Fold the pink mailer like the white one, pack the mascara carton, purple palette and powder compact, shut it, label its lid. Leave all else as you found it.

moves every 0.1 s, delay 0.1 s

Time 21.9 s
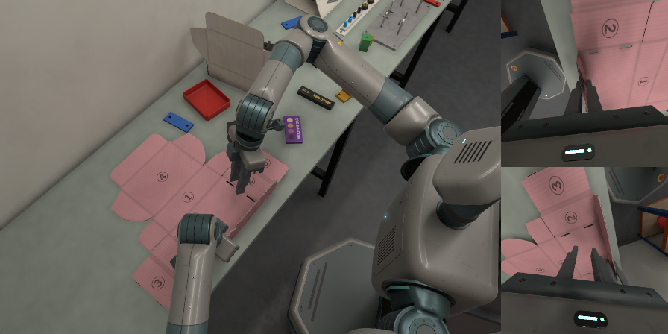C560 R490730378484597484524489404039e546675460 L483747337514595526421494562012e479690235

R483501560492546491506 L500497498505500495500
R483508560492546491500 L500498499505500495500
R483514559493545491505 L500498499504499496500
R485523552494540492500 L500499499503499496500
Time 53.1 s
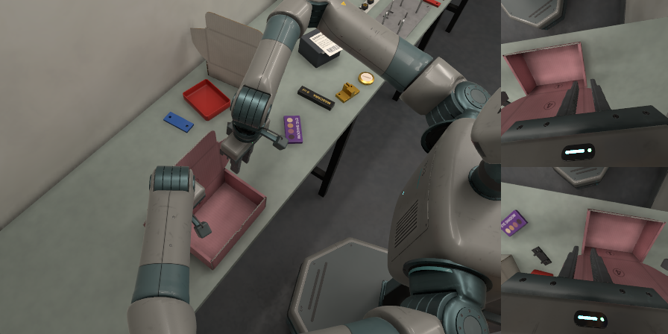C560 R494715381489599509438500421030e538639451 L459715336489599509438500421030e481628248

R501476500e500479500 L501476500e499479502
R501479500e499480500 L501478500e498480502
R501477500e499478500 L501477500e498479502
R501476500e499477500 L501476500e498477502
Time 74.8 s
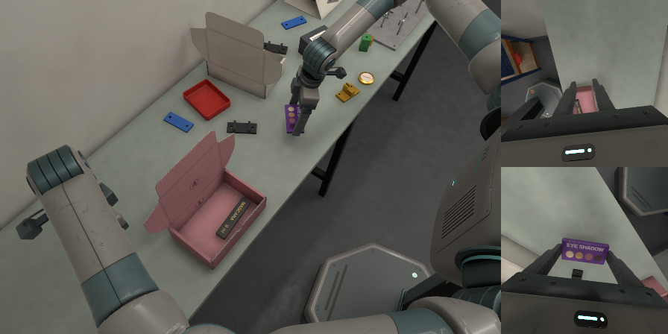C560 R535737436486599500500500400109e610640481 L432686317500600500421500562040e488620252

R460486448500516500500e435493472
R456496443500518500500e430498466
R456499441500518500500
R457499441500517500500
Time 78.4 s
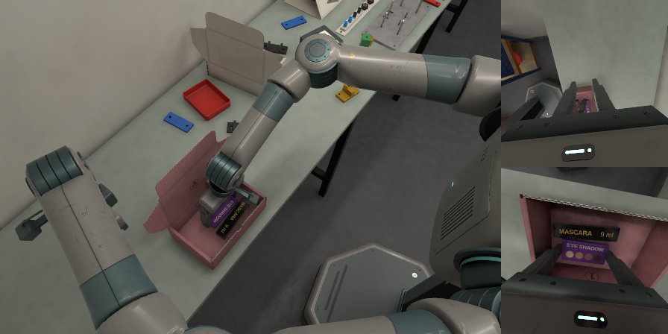C560 R479755365489599509438500421118e542658416 L432687317500600500421500562040e489620252

hold
hold
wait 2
R501484500
R501468500
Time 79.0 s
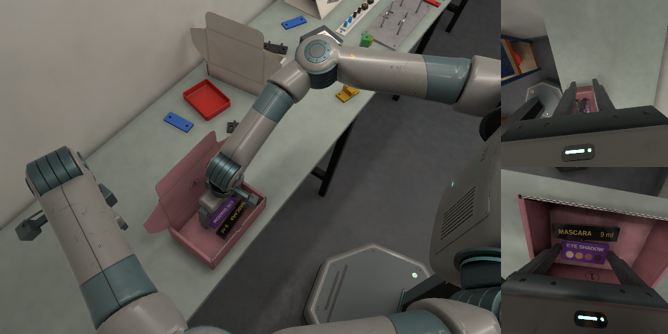C560 R479754365489599509438501422118e542658416 L432687317500600500421500562040e489620252

R501451501
R504445503500500501497
R515449515499504500500
R529459529499509500497
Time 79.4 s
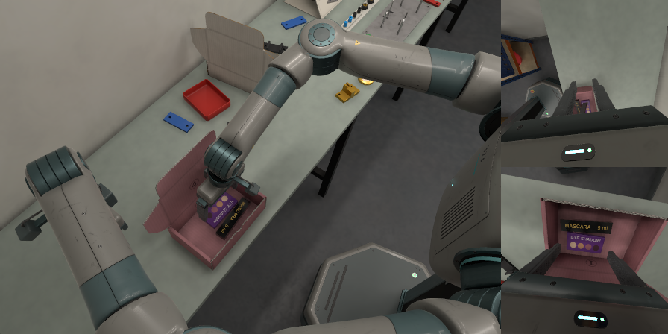C560 R480737367488599509437500422115e544646421 L432687317500600500421500562040e489620252

R544476545498515499497e527478552
R554489555498519499497
R559498561498521499497
R561501562498521499497
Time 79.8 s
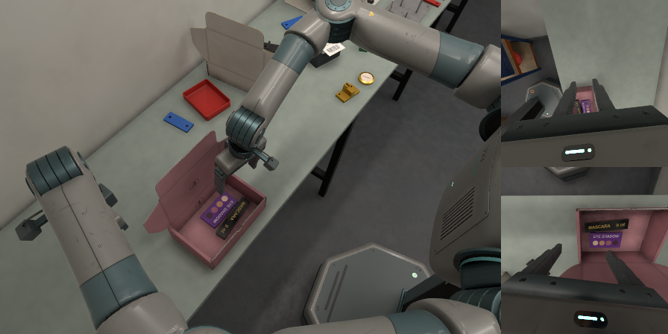C560 R497731384490599509423498437109e555640441 L432687317500600500421500562040e489620252

R561501562498521499497
R561501561498521499497
R561502561498521499497e560498553
R561502562498521499497
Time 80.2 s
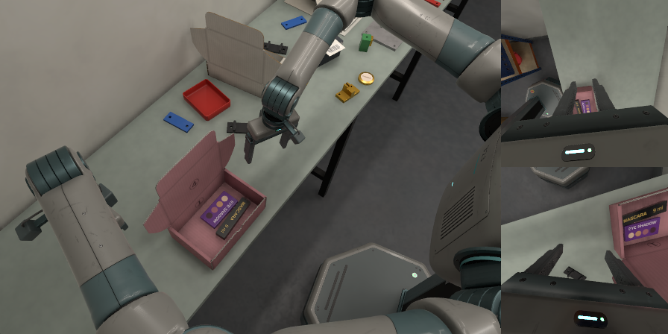C560 R518731405492599508409497458103e575639462 L432687317500600500421500562040e489620252

R560502562498521499497
R560501562498521499497
R561501561498521498497e577502537
R560501561498521499497
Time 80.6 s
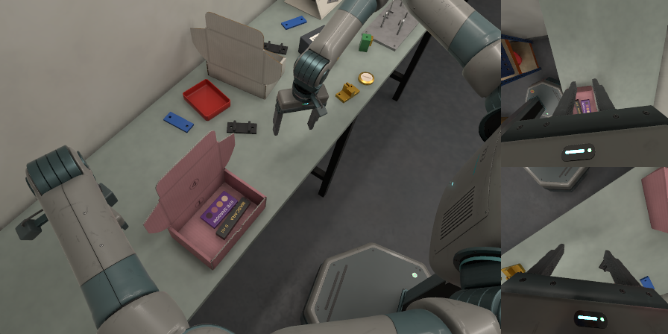C560 R539732427495600507402496483097e602640478 L432686317500600500421500562040e489620252

R560501560498521499497
R560502560498521499497
R560501560498521499497
R559500560498521499497e583507505
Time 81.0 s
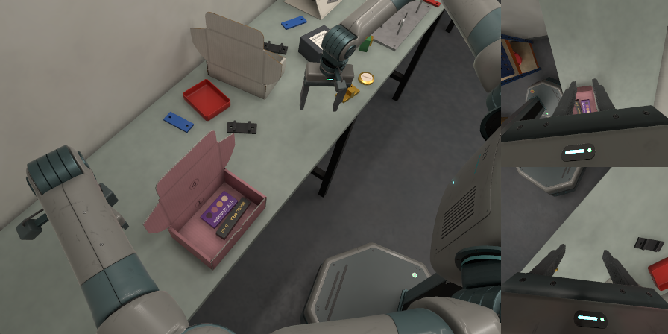C560 R560732449497600505400497509091e634642485 L432687317500600500421500562040e488620252

R559500560499521499497e582506500
R559500560499521499497
R560500559499520499497
R559501559498521499497
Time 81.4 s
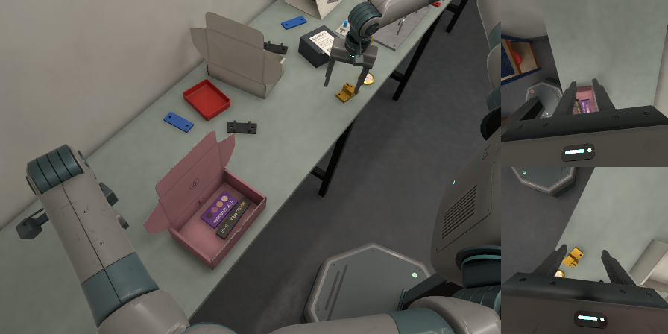C560 R581733470499600503406498534085e664645484 L432686317500600500421500562040e488620253

R558500559498520499497
R556500557499520499497
R550500550499517499497e541508484
R541500540500514500497e529507487
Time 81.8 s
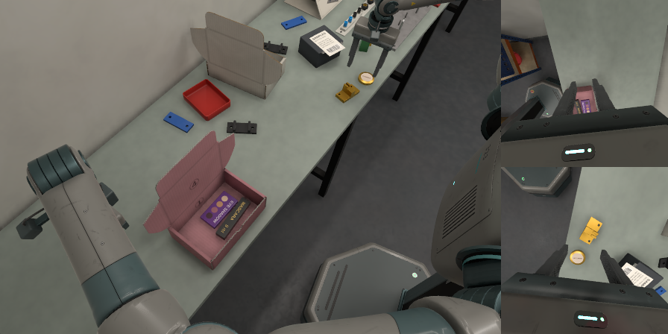C560 R601733490499600500417500556079e684648477 L432686317500600500421500562040e488620253

R525499525500509500500e515505493
Re505502497
R503499502
hold
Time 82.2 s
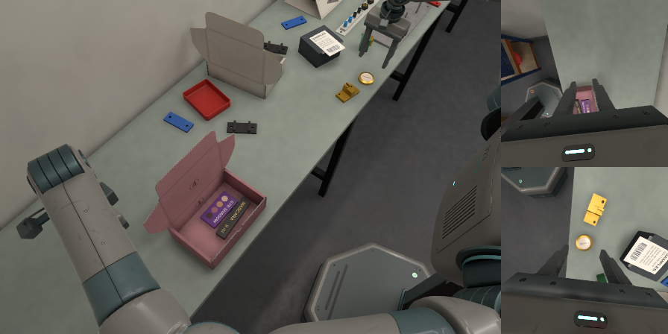C560 R608733497499600500422500562078e689649475 L432686317500600500421500562040e488620253

hold
hold
hold
R500498498
R499498497
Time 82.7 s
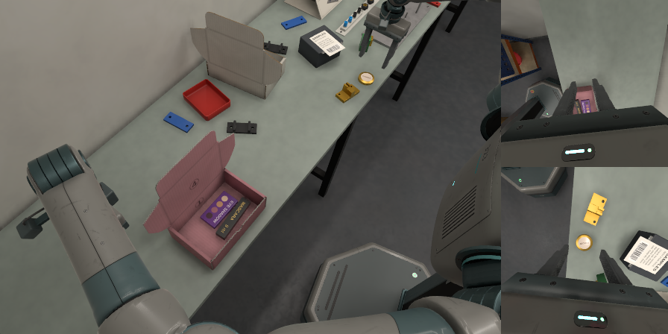C560 R608733497500600500422500562078e689650475 L432686317500600500421500562040e488620253

hold
hold
hold
R500512499
R500526499
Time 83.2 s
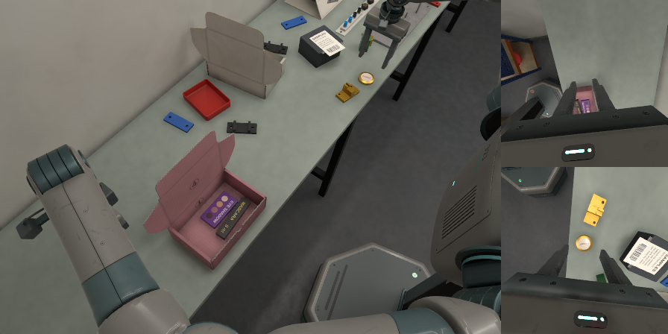C560 R607733496499600500422500562078e689649475 L432686317500600500421500562040e488620253

R501540499
R501545499500500500497
R501540499
R500531498
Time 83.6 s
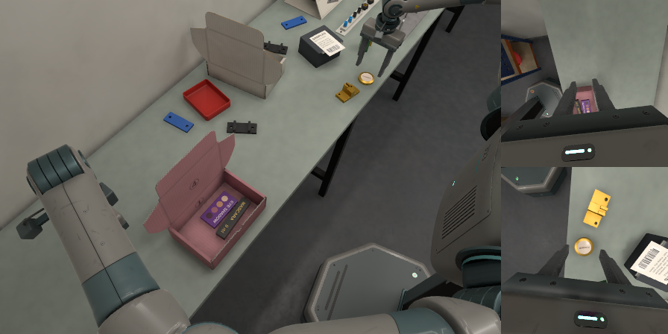C560 R607748496500600500422500562075e684649477 L432686317500600500421500562040e488620253

R500521498
R500515499
hold
R501503499
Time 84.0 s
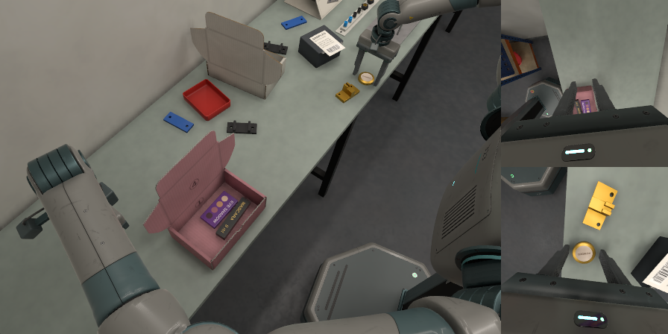C560 R607756496500600500422500562075e681650478 L432686317500600500421500562040e488620253

hold
R501499499500500500497
hold
R500498499500500500497
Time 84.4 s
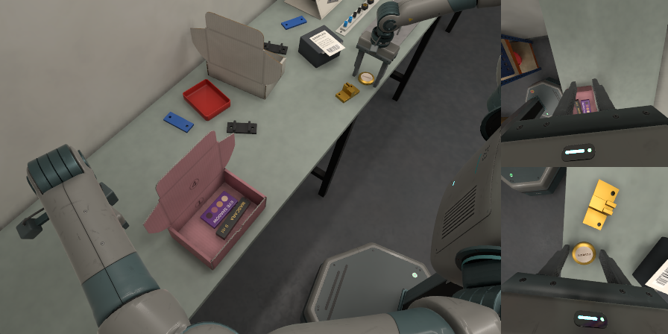C560 R607756496500600500422500562072e681650478 L432686317500600500421500562040e488620253

hold
R500498499501500500497
hold
R501499499500500500497
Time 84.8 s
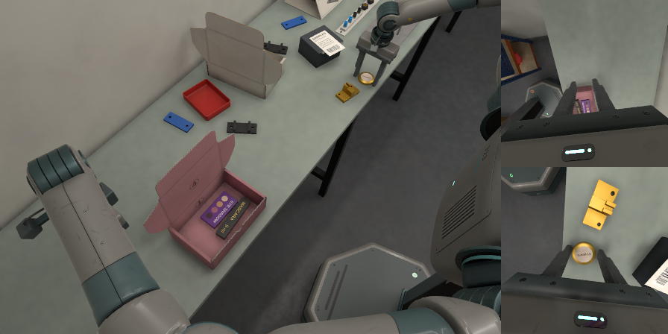C560 R607756496500600500422500562066e681650478 L432686317500600500421500562040e488620253

hold
R501499498500500500497
hold
R500498499500500500497
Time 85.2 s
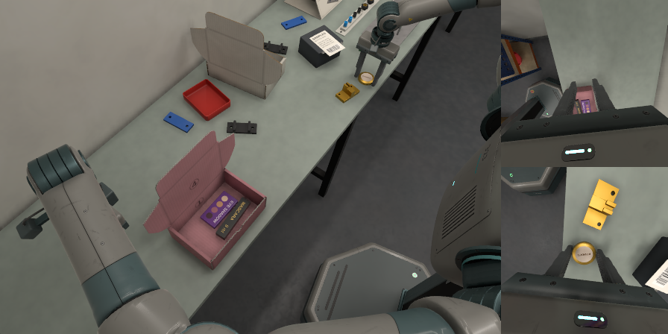C560 R607756496500600500422500562060e681650478 L432686317500600500421500562040e488620253

hold
R500498499500500500497
hold
hold
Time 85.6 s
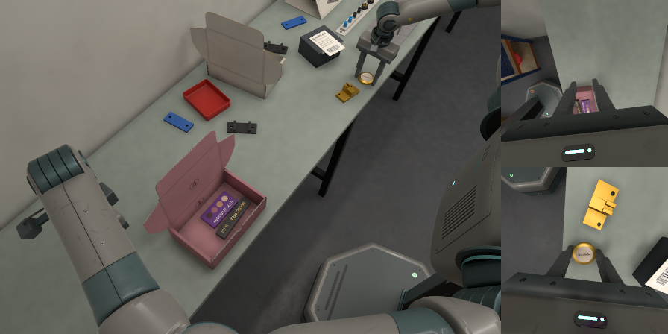C560 R607756496500600500422500562057e681650478 L432686317500600500421500562040e488620253

hold
R500485499
R500470499
R500454499
R499447496
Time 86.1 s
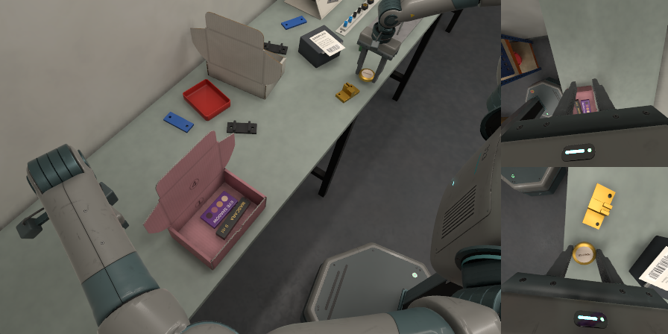C560 R607748496500600500422500562057e685649477 L432686318500600500421500562040e488620253

R489448485
R477457471
R464473457
R456487448
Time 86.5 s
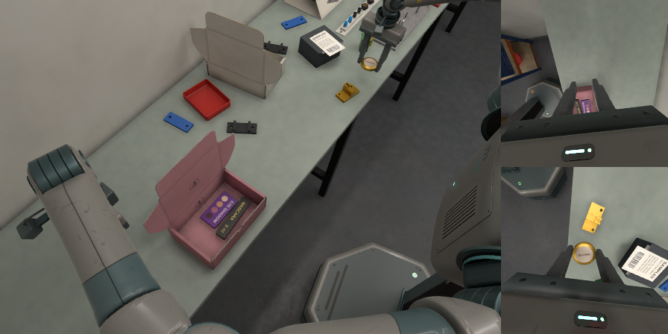C560 R600733488500600500422500562057e683648478 L432686317500600500421500562040e488620253

R452496443e448491517 Le499502503
R451498441e441489517
R451498441e435487515
R452499441
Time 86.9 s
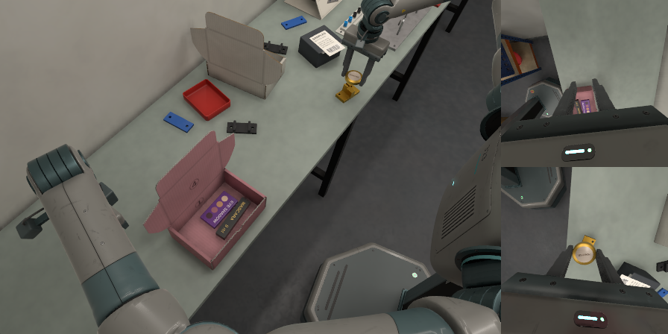C560 R583732469500600500422500562057e664645483 L432687317500600500421500562040e488621253

R451499441
R451499441
R450499441e421493499
R451499441e418492493
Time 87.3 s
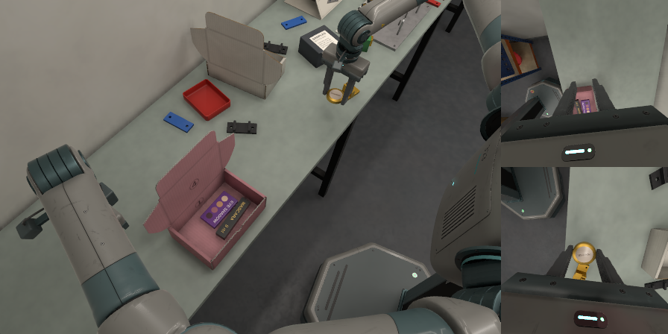C560 R565732448500600500422500562057e638642486 L432687317500600500421500562040e488620253

R451498441e419494488
R451498441e419496482
R452499441e420499476
R451499442e424500472
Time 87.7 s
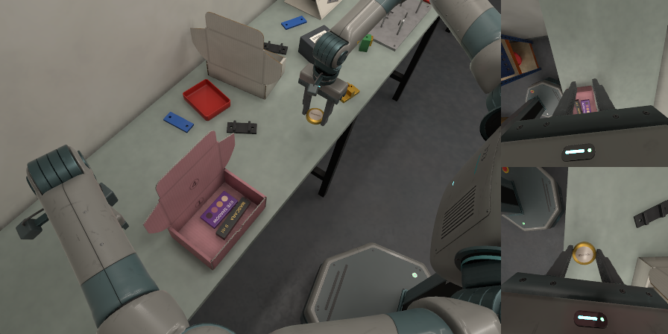C560 R547732428500600500422500562057e609640480 L432687317500600500421500562040e488620252

R451499442e426500467
R451499442
R451498442
R452499442
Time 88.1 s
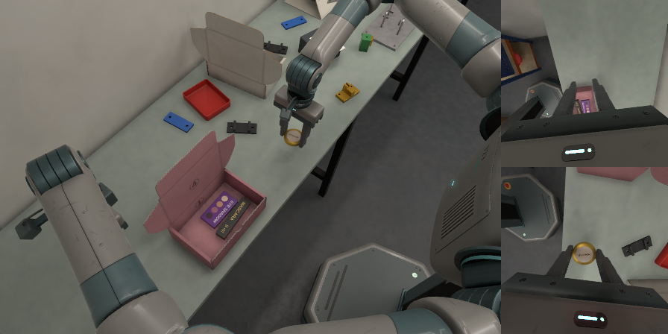C560 R529732407501600500422500562057e583640468 L432687317500600500421500562040e488620252

R452499442
R452499442e444503448
R452499442 Le499502505
R451499443500499501500
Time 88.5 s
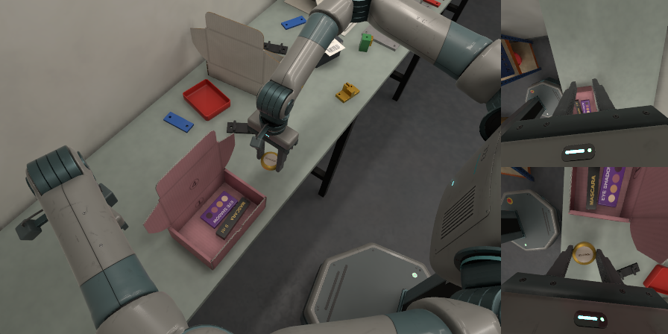C560 R511732387501600500422501562057e562641450 L432687317500600500421500562040e489621252

R451497443
R452500443
R452499443
R452499444
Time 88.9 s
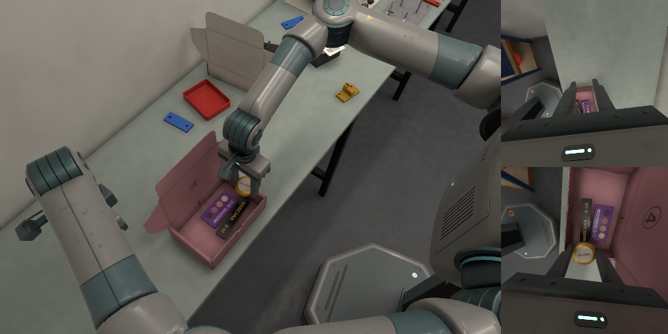C560 R493732366501600500421501562057e547643428 L432687317500600500421500562040e489620252

R452499444
R454499446
R460499453
R468499462
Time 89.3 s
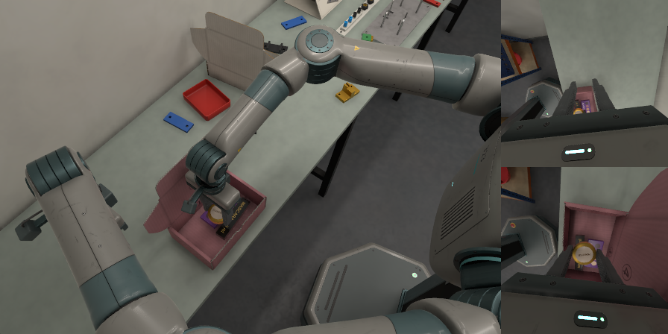C560 R476732347501600500421501562057e538647403 L432687317500600500421500562040e489620252

R481499478
hold
R498498500
hold
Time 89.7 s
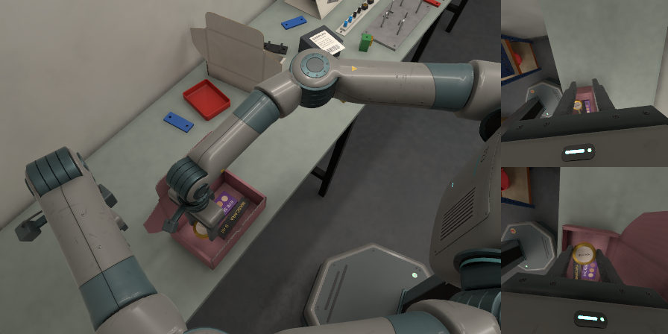C560 R471732341501600500421500562057e536649395 L432687317500600500421500562040e488620252

hold
hold
hold
R502499502
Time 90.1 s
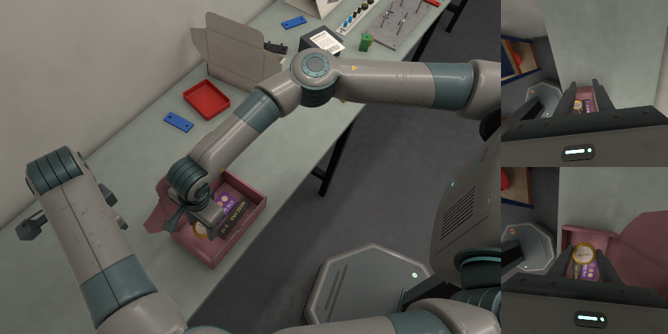C560 R471732341500600500421500562057e536649394 L432687317500600500421500562040e489620252

hold
hold
R502499501
hold
hold
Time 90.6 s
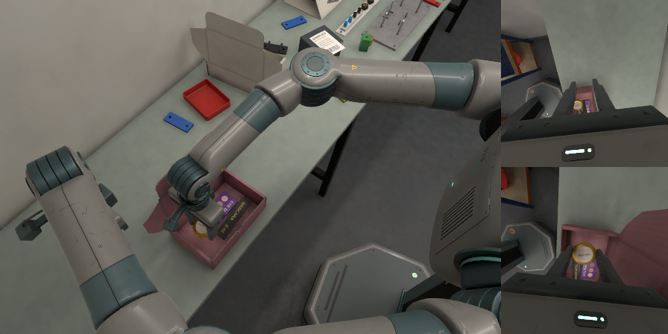C560 R471732341500600500421500562057e536649395 L432687317500600500421500562040e489620252

R502512501
R502526501
R502542500
R501547500
R502543500
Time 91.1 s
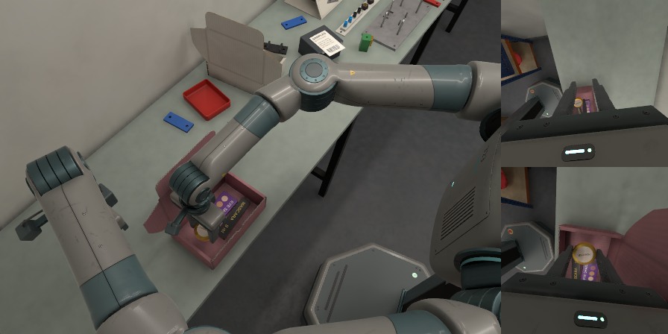C560 R471742342500600500421500562057e536657393 L432687317500600500421500562040e489620252

R502533500
R502522501
R502514501
R501507500
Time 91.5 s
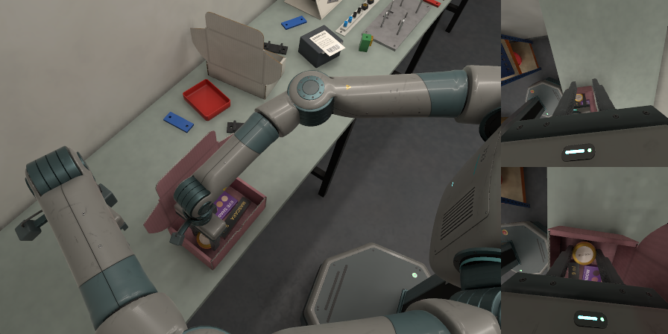C560 R471754341500600500421500562057e537663391 L432687317500600500421500562040e488620252

R501503500500500500509
hold
hold
hold
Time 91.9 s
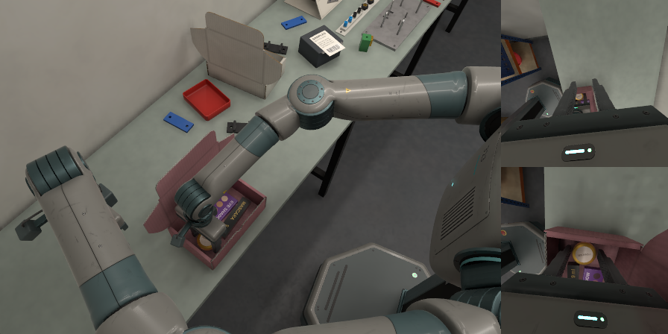C560 R471756341500600500421500562066e537664390 L432687317500600500421500562040e489620252

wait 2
R502484501
R502468501
R501451501
R503444502
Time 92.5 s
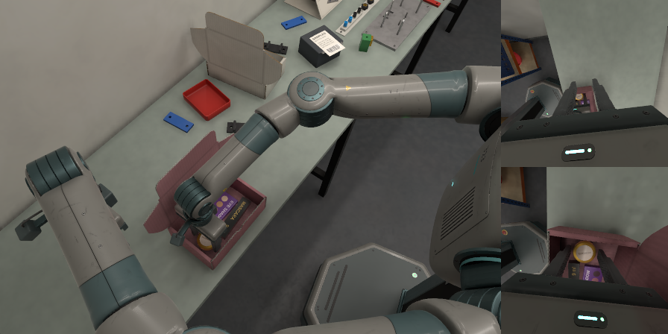C560 R471749341500600500421500562066e536658393 L432687317500600500421500562040e488620252

R509440509
R518440517500500500496
R531445532
R542452545500500500494
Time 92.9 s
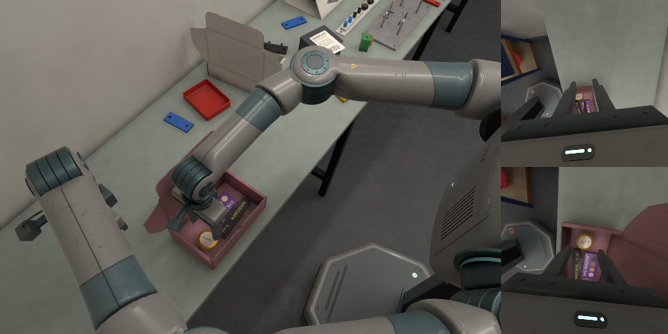C560 R474729345500600500421499562062e538644404 L432687317500600500421500562040e489620252

R547456555
R544457560500500499494 L503499504
R533456564 L508503516
R520456567500500499492e532475552 L515508531
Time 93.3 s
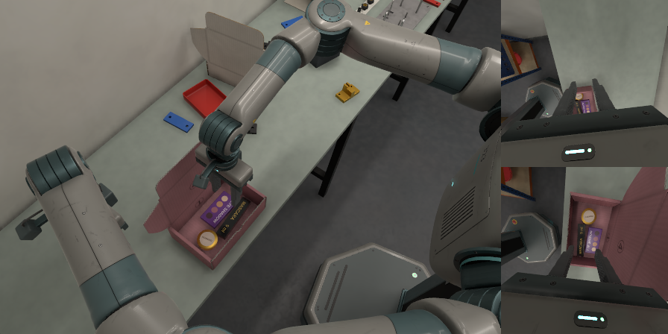C560 R489713364499600500421499562052e548633429 L432687318500600500421500562040e488620253

R502457568e527479539 L522512547
R488461567500500499496e520484526 L526515555
R483473557e512490514 L523518550501500500500
R485485544e506498508 L518520538
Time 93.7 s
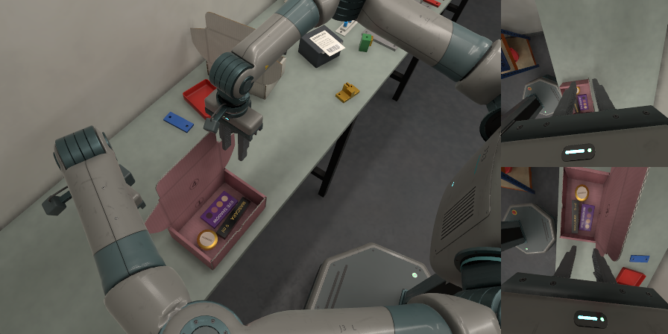C560 R489698387499600500421499561040e557626441 L440691334500600500421500562040e487622264

R491494525e502502503 L511515520
Re499504500
R500499502 L503501501
hold
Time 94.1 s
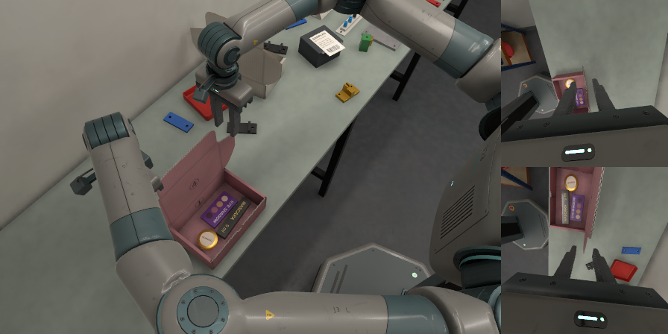C560 R486696396500600500421500561040e558626442 L443696341500600500421500562040e486623267

hold
hold
hold
L501498501
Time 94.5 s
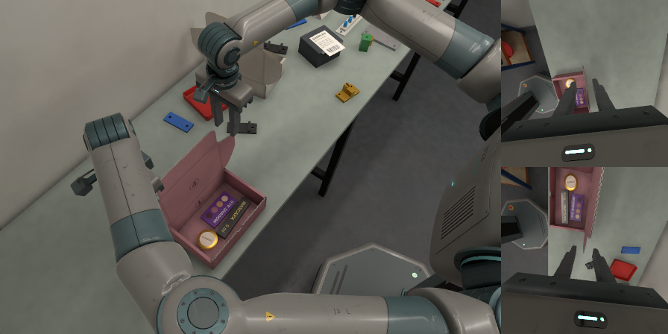C560 R486696396500600500421500561040e558626442 L443696341500600501421500562040e486623267

hold
hold
L502499501
hold
hold
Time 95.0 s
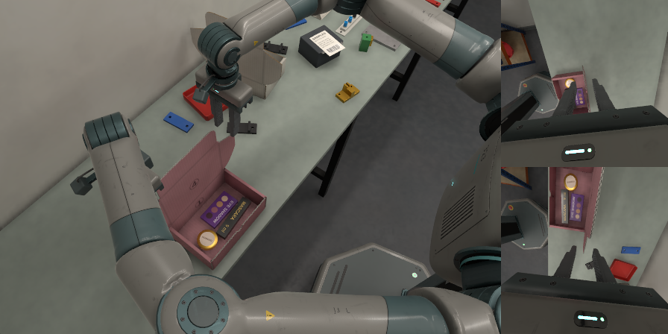C560 R486696396500600500421500561040e558626442 L443696341500600501421500562040e486623267

hold
R501509499 L501509499
R500521499500500500489 L502520497500500500489
R500533499 L502532497e496516504
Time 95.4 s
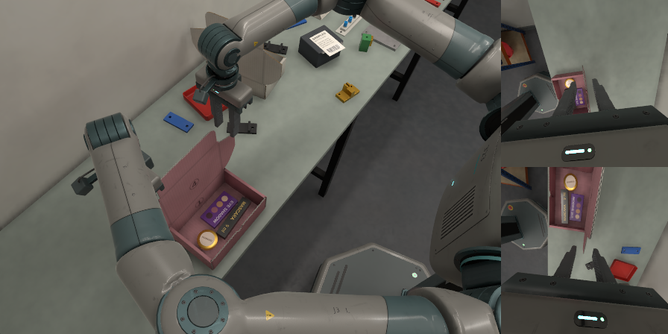C560 R486699396500600500421500561031e558628442 L443699341500600501421500562038e486625267

R500537499500500500491 L501536498500499500484
R501534500 L501535500
R502528500 L502529500
R502517501 L502517500
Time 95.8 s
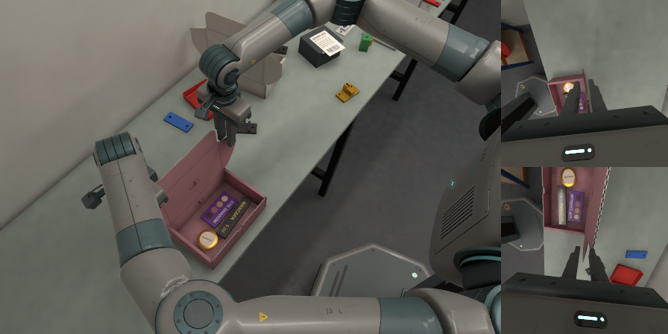C560 R485712396500600501421500561022e556635442 L443712341500600500421500561022e485631267

L502507500
hold
R501499500500500500478 L501499500500500500478
hold
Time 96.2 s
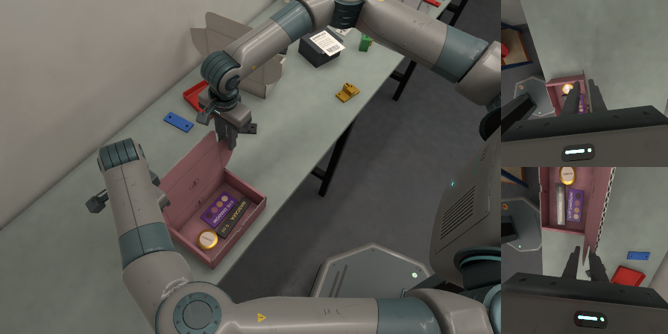C560 R486714396500600500421500561007e556636442 L443714341500600501421500561016e485632267

hold
hold
hold
hold
R503499498500508500500 L504499499500492501500
